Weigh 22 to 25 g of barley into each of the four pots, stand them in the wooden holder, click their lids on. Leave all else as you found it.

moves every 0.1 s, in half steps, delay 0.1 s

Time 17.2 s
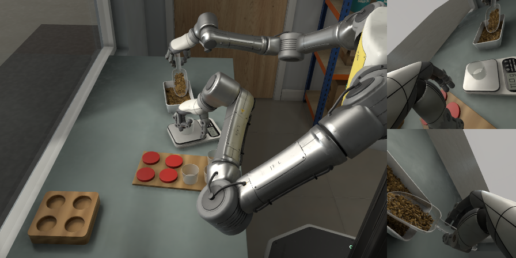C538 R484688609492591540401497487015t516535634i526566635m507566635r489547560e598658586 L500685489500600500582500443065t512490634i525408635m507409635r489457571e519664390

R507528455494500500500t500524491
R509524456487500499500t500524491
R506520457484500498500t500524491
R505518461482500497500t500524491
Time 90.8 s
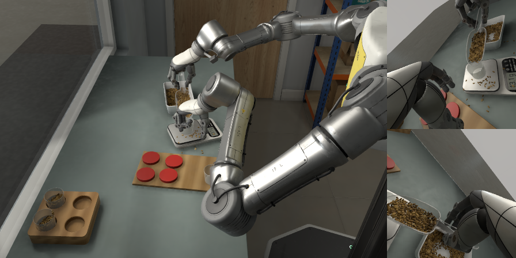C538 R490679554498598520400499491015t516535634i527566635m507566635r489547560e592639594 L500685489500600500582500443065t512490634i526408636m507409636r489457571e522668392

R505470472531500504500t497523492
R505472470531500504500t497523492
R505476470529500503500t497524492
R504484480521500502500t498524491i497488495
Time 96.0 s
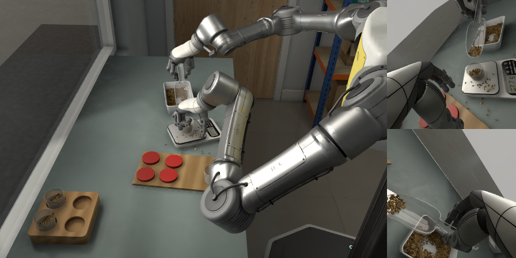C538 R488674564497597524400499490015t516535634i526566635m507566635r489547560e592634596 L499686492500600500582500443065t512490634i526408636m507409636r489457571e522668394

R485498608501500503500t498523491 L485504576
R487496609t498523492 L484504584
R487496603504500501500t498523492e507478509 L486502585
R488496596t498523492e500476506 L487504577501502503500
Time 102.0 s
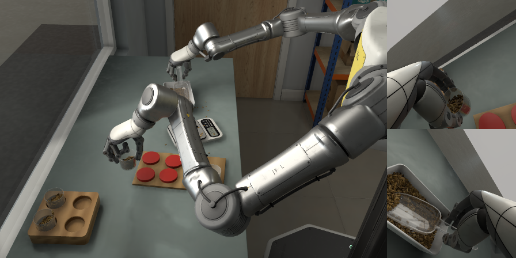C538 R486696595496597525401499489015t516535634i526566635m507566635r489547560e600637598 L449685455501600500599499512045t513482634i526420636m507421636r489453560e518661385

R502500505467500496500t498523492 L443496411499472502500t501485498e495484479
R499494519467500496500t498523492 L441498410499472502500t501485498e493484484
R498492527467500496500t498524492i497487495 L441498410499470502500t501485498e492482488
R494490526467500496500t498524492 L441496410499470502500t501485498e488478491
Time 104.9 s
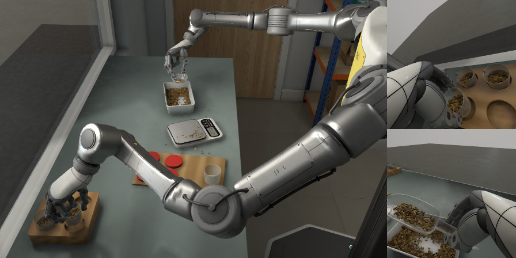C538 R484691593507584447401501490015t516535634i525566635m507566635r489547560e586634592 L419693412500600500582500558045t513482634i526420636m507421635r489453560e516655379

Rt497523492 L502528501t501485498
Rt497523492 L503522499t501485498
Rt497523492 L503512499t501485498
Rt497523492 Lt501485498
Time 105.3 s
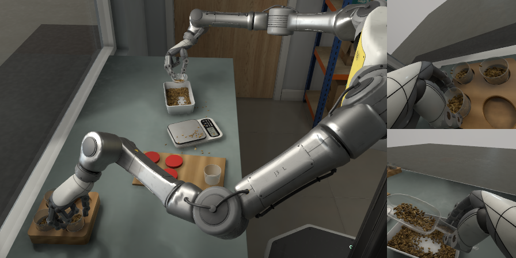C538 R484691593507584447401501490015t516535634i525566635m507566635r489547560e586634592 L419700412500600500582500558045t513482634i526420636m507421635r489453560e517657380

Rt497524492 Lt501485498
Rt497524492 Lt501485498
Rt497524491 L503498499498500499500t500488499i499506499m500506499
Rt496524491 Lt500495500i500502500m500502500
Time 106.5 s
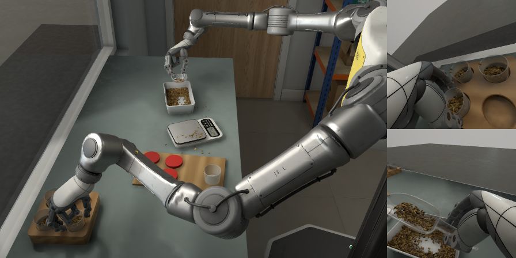C538 R484691593507584447401501490015t516535634i525566635m507566635r489547560e586634592 L419701412500600499582500558052t513485634i526417636m507417636r489453560e517657380

Rt496523492 Li499497500r500502507
Rt496523492
Rt496523492 Lr500500503
Rt496523492
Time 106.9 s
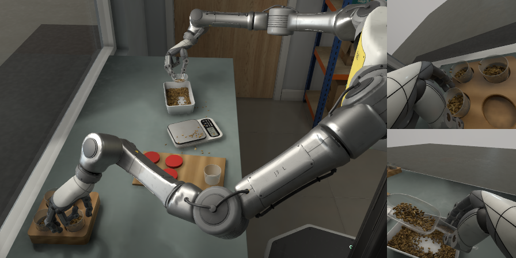C538 R484691593507584447401501490015t516535634i526566635m507566635r489547560e586634592 L419701412500600499582500558066t512491634i526409636m507408636r489457570e517657380

Rt496523492
Rt496523492
Rt496523492
R504496500t496524491 L503496499
R502492505506500500500t496524491 L503482499e492488499
R499486513514500501500t496523492 L504464500
R496480520525500503500t496523492 L517444507502506501500
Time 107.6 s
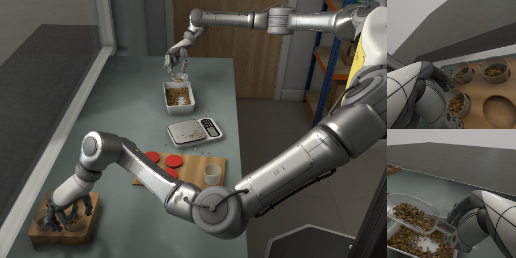C538 R484691594507585448401501490015t516535634i526566635m507566635r489547560e586633592 L419699412500600499582500558066t512491634i525409636m507408636r489457571e517656379

R496476526533500504500t496523492 L536436517502514501500
R496474526535500505500t496523492e507470514 L562456529500524500500
R495474524536500506500t496523492 L584484542498534499500
R496474520537502504500t496523492 L594500546501540498500
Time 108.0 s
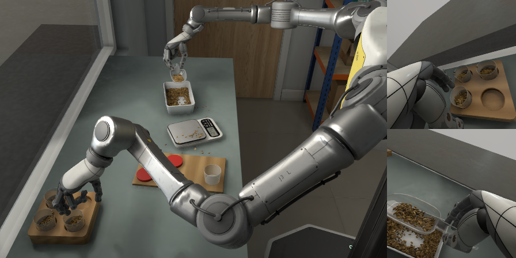C538 R482686601504596471401501490015t516535634i526566635m507566635r489547560e589628596 L429688417499600500589501546066t512490634i525409636m507408636r489457571e518656373

R495474517537502504500t496523492 L596502546501540498500e533516459
R495476513537500504500t496523492 L596502546501538498500
R496476509537500504500t496524492 L597504549501540496500
R497480507537500504500t496524492 L597504549501540496500
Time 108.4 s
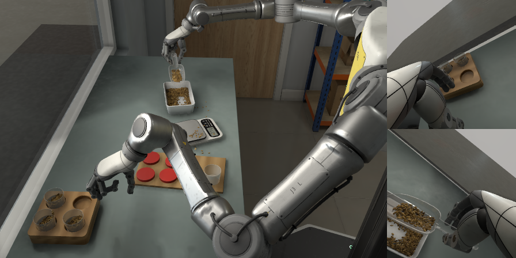C538 R481682606501600499400501491015t516535634i526566635m507566635r489547560e592623599 L449689427498600499598502519066t512490634i525409636m507408636r489457571e527660363

R497484503536500506500t496524491 L596502546501540498500
R496496499535500505500t496523491 L596502546501540498500
R499508497533500504500t496523491 L595502548501540498500e517506485
R500528496527500502500t496523492 L597504549501540498500e513504488
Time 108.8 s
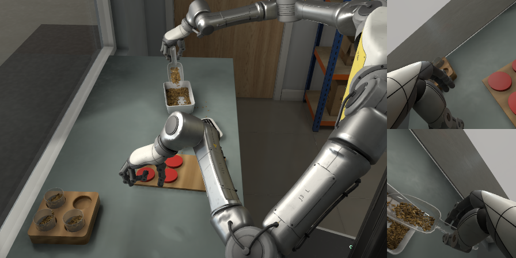C538 R479680608498597525400500491015t516535634i526566635m507566635r489547560e594622600 L469689437499600500599501489066t512490634i525409636m507408636r489457571e533663358

R501544492520498504500t496523492 L597504549501538498500e512506492
R505550483t496523492 L597502549501538498500e512508498
R506542468502500501500t496523492 L597502549501540498500
R507534460496500499500t496523492 L597502547501540496500
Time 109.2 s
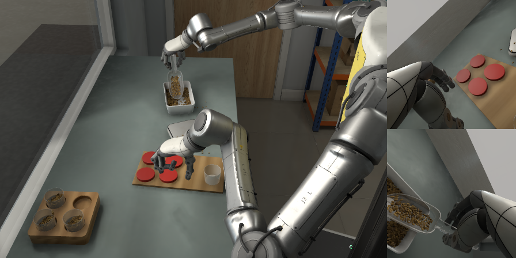C538 R479687607496593537400500490015t516535634i526566635m507566635r489547560e594628598 L487690447498600500594501465066t512490634i525409636m507408636r489457571e536665355

R507528455490500498500t496523492 L596504546501540496500
R507522455486500499500t496524491 L590504544501538498500
R508518458481500499500t496524491 L581506541501534498500
R505514470477500497500t496524491 L557514529501524498500
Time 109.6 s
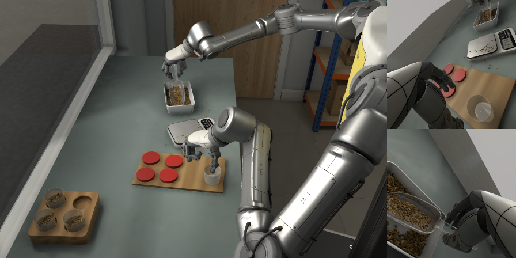C538 R481695596498596529400500491015t516535634i526566635m507566635r489547560e594633597 L509691458499600500578501437066t512490634i525409636m507408636r489457571e538667357

R503510482472500495500t496523491 L533522515501512498500
R501502498467500496500t496523491 L515518506501506498500
R500494515463500496500t496523491
R502490522463500496500t496523492
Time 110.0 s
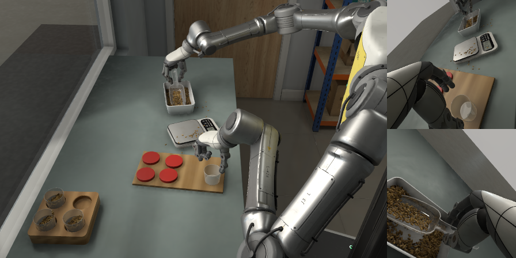C538 R481697593501600508400501490015t516535634i526566635m507566635r489547560e593633597 L515694461500600500572500430066t512490634i525409636m507408636r489457571e540670359

R504490523463500496500t496523492
R508490518463502496500t496523492
R513488511463502496500t496523492
R513486505464500494500t496523492
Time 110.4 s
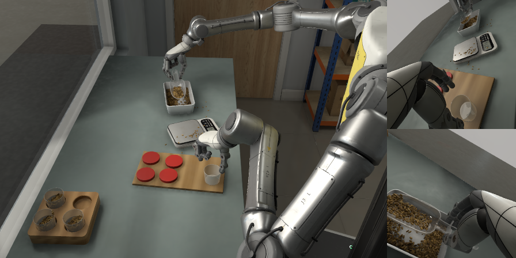C538 R482696597503598479400502491015t516535634i526566635m507566635r489547560e591630596 L515694461500600500572500430066t512490634i525409636m507408636r489457571e540670358

R512484498464500494500t496523492
R508480486463500496500t496524492
R505476481465500497500t496524492
R504478480472500495500t497524491
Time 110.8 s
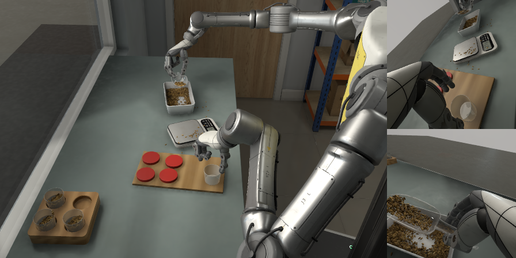C538 R484692595506588454401502490015t516535634i526566635m507566635r489547560e587632594 L515694461500600500572500430066t512490634i525409636m507408636r489457571e540670358

R504482484478500496500t497523491
R504490489t497523491
R504496495496500500500t496523491
Rt497523492
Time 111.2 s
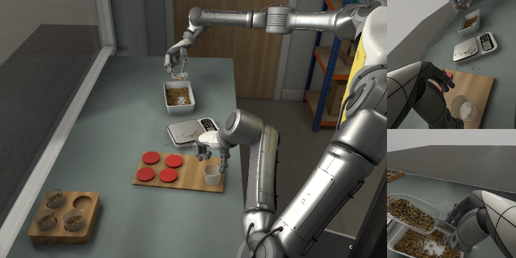C538 R484689591508581442401502489015t516535634i526566635m507566635r489547560e584632591 L515694461500600500572500430066t512490634i525409636m507408636r489457571e540670358

Rt497523492
Rt497523492
Rt497523492
R503496497t497523491
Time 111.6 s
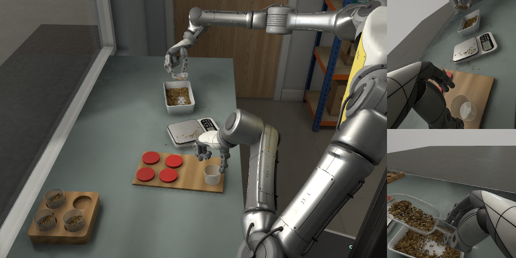C538 R484689592508581442401502489015t516535634i526566635m507566635r489547560e584632591 L515694461500600500572500430066t512490634i525409636m507408636r489457571e540670358

Rt497524491 L501500498
Rt497523492
Rt497523492
Rt497523492 L501498498
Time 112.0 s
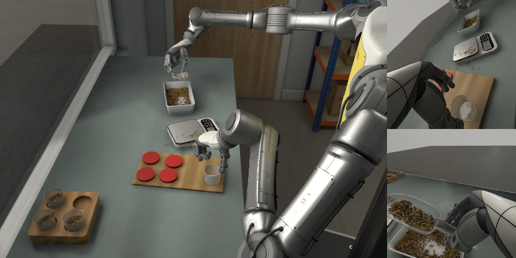C538 R484689591508581442401502489015t516535634i526566635m507566635r489547560e584632591 L515694461500600500572500430066t512490634i525409636m507408636r489457571e540670358

Rt497523492
Rt497523491 L501502498
Rt497523491 L503512499
Rt497523492 L503524497
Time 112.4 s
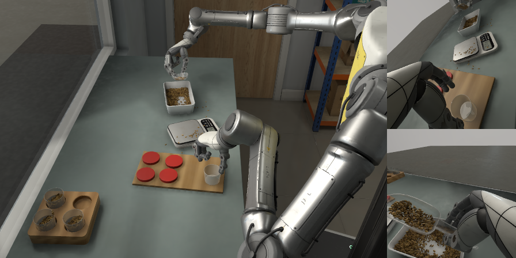C538 R484689591508581442401502489015t516535634i526566635m507566635r489547560e584632591 L515695461500600500572500430066t512490634i525409636m507408636r489457571e540670358

Rt497523492m499490495 L503534497
Rt497523492 L503536499
Rt497523492 L501530498
Rt497524492m500491496 L501520498
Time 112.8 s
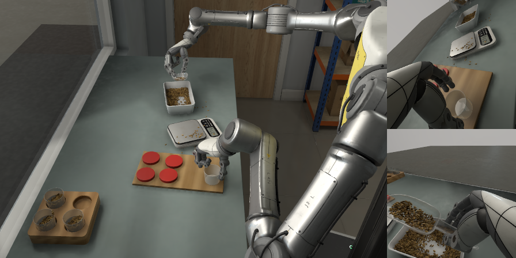C538 R484689591508581442401502489015t516535634i526566635m507565634r489547560e584632591 L515702461500600500572500430066t512490634i525409636m507408636r489457571e543672357

Rt497524491 L501508498
Rt497524491 L503500499
Rt497524491
Rt497523492 Lt500498500i500502500m500503500
Rt497523492 Lt501496500i500504500m500505500
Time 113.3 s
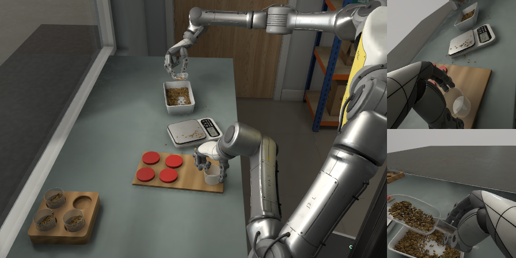C538 R484689591508581442401502489015t516535634i526566635m507566634r489547560e584632591 L515704461500600500572500430066t512490634i525409636m507408636r489457571e545673357

Rt497523492 Lm500505500
Rt497523492 Lt501496500i500504500m500506500
Rt497523491 Lt501496500i500505500m500506500
Rt497524491 Lt501496500i500505500m500506500
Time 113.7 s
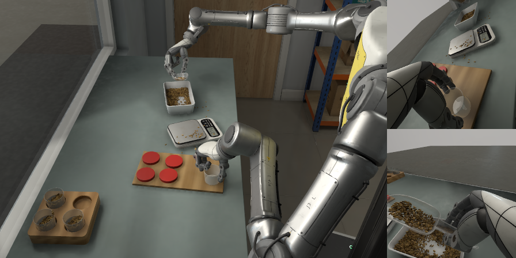C538 R484689591508581442401502489015t516535634i526566635m507566634r489547560e584632591 L515704461500600500572500430057t512486634i525413636m507414636r489457571e545673357

Rt497524492 Lt501496500i500505500m500506500
Rt497523492 Lt501496500i500506500m500506500
Rt497523492 Lt500501500i500506500m500501500
Rt497524491 Lt500498500i500502500m500502499
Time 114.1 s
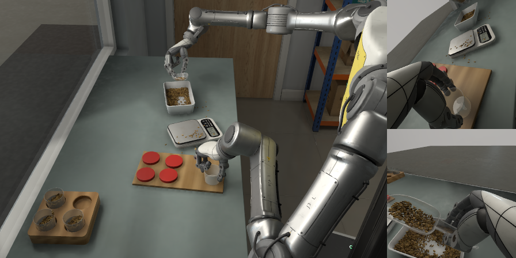C538 R484689591508581442401502489015t516535634i526566635m507566634r489547560e584632591 L515704461500600500572500430048t513484634i525418636m507419636r489457571e545673357

Rt497524491 Lt501491499i500502499m500504498r500500499
Rt497524491 Lt501485498i500504499m500506498r500500497
Rt497523491 Lt501484498i499506499m500507498
Rt497523491 Lt501485498i499507499m500508498r500500497
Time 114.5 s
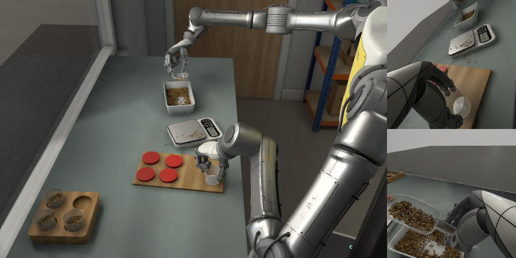C538 R484689591508581442401502489015t516535634i526566635m507566634r489547560e584632591 L515704461500600500572500430046t513483634i526420636m507421635r489457570e545673357

Rt497523492 Lt501486498r500500497
Rt497523492 Lt501486498r500500497
Rt497523492 Lt501486498r500500497
R501496503504498500500t497524492 L501492498t501486498r500499497
